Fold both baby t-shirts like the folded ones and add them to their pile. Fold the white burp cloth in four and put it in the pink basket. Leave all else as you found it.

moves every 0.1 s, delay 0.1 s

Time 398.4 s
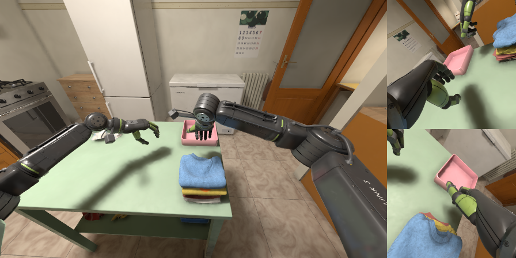C535 R505592356499598483503517598000t564595580i523580604m505584611r486579606l469568591e576553310 L449597370532593521423538449040t515481624i521426625m504426626r487425622l473424610e383574283

R517476517
R522479515
R523481513
R521485510
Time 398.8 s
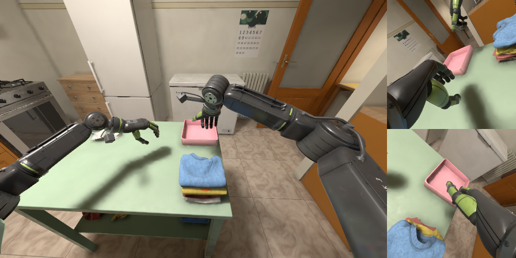C535 R513582363499598482502518598000t564595580i523580604m505584611r486579606l469568591e578549309 L449596370532593521423538449040t515481624i521426625m504426626r487425622l473424610e383574283

R516489506
R509495503
hold
hold
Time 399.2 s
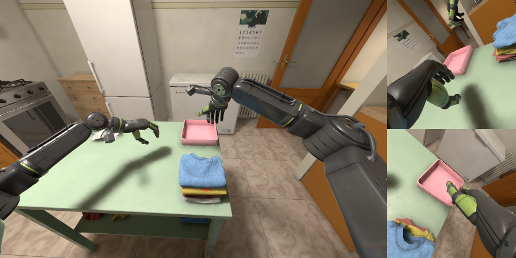C535 R518579366499598483502517598000t564595580i523580604m505584611r486579606l469568591e580547308 L449596370532593521423538449040t515481624i521426625m504426626r487425622l473424610e383574283

hold
R501499498
Lt515495501i501489500m500495501r500499500
Lt540474493i502468497m499474503r500488501l498496499
Lt552452477i504446483m500451497r498468500l495485497
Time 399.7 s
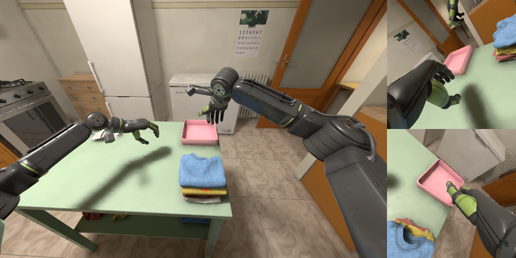C535 R518579366499598483502517598000t564595580i523580604m505584611r486579606l469568591e580547308 L449596370532593521423538449040t518480625i521424625m504425626r487425622l473424610e383574283

Lt537437461i504448477m500436482r496443485l490466487
Lt502436454i504463476m501446473r496448479l490464483
Lt486458469i502484486r498469482l493473483
Lt490482485i501494494m500489489r499489491
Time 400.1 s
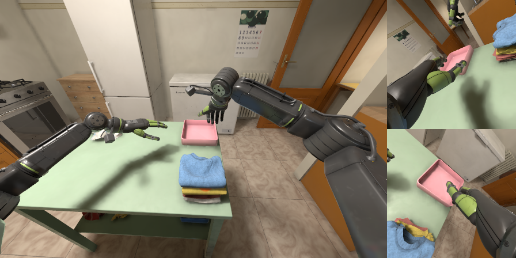C535 R518579366499598483502517598000t564595580i523580604m505584611r486579606l469568591e580547308 L449596370532593521423538449041t572417589i526364605m504358613r483371612l464393599e383574283

Lt493494497i500497497m500497497r499492492l499494494
L502499498t497498499l499495495
L505499494500504499500t496499501i500499499
L509499488500508499500t498499500
